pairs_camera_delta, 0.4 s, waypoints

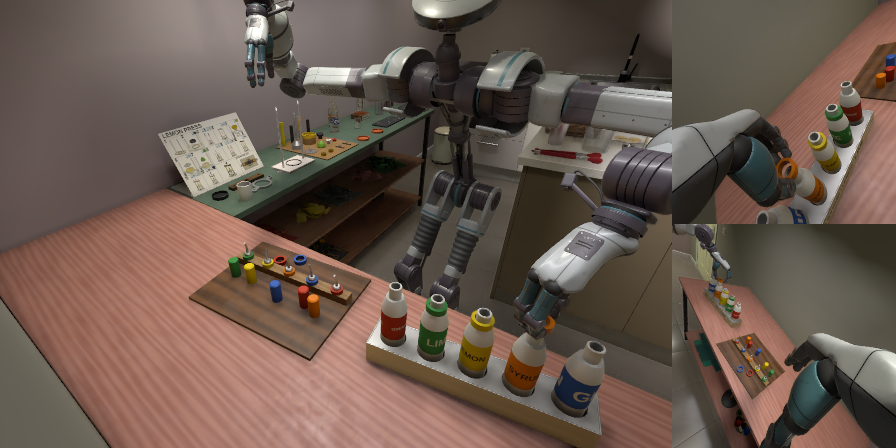R -222 -459 1080, 4 85 52, -11 52 -85, 119, tips 21 -14 152, 30 130 154, 6 130 155. L 342 153 572, 4 85 52, 85 -30 43, 31, tips 21 -32 153, 34 -84 155, 9 -84 154. Base. Camera 677, -4 -85 -52

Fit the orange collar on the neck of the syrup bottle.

R: position x=+0 y=+0 z=+0 thumb thumb_x=+0 thumb_y=+0 thumb_z=+0 index index_x=+0 index_y=+0 index_z=+0 | L: position x=+0 y=+10 z=+5 rotation rx=+1.1 ry=-0.4 rz=+0.5 grip=-15 thumb thumb_x=+1 thumb_y=-11 thumb_z=-2 index index_x=-1 index_y=+7 index_z=-2 middle middle_x=+0 middle_y=+4 middle_z=-1 | base forward=+0 left=+0 turn_left=+0.0
